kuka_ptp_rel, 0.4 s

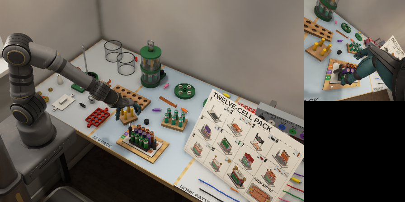R joints 77 -1 26 136 51 15 -66, 329 -255 966, 0 0 -100, 86 -52 0, 76, tips 13 -5 105, 17 83 105, 4 84 105. Torso joints 566. Base. Camera -459 -913 2029, 60 40 -69, 56 -83 0

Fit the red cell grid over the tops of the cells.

PTP_REL {A1 -0.88, A2 1.22, A3 -1.08, A4 -0.32, A5 3.66, A6 9.09, A7 -16.90}
GRIP(75.3)
